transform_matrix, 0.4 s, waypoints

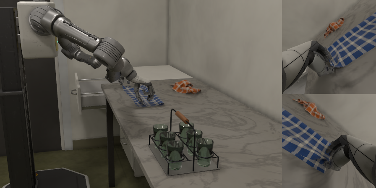R 573 -188 839, 9 0 -100, 100 0 9, 31, tips 15 27 134, 25 74 135, 7 74 135, -11 44 71. L 547 219 842, 14 0 -99, -99 1 -14, 30, tips 15 -28 134, 25 -74 136, 6 -74 135, -11 -43 71. Base. Camera 140 -1779 1319, 24 93 -26, 97 -25 0
right matrix: 0.000 0.996 0.085 0.573 1.000 0.000 -0.001 -0.188 -0.001 0.085 -0.996 0.839; gripper: 0.031; thumb: 0.015 0.027 0.134; index: 0.025 0.074 0.135; middle: 0.007 0.074 0.135; ring: -0.011 0.044 0.071
left matrix: -0.012 -0.990 0.138 0.547 -1.000 0.011 -0.005 0.219 0.003 -0.138 -0.990 0.842; gripper: 0.030; thumb: 0.015 -0.028 0.134; index: 0.025 -0.074 0.136; middle: 0.006 -0.074 0.135; ring: -0.011 -0.043 0.071
base: 0.000 0.000 0.000

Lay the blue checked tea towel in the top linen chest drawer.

right matrix: -0.294 0.956 -0.008 0.596 0.956 0.294 -0.003 -0.186 -0.001 -0.009 -1.000 0.923; gripper: 0.030; thumb: 0.015 0.028 0.134; index: 0.025 0.073 0.135; ring: -0.011 0.043 0.071
left matrix: -0.300 -0.954 0.005 0.557 -0.954 0.300 -0.004 0.181 0.002 -0.006 -1.000 0.924; thumb: 0.014 -0.027 0.134; index: 0.026 -0.075 0.135; ring: -0.011 -0.044 0.072
